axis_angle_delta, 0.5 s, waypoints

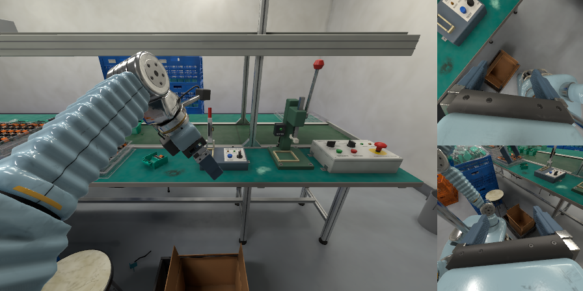R 339 -89 201, -21 91 -36, 97 25 7, 94. L 274 349 192, 51 -10 -85, -26 -96 -5, 94. Camera 36 65 414, 63 64 -44, 71 -71 0

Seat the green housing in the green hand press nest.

left position: -0.3 3.1 -0.9
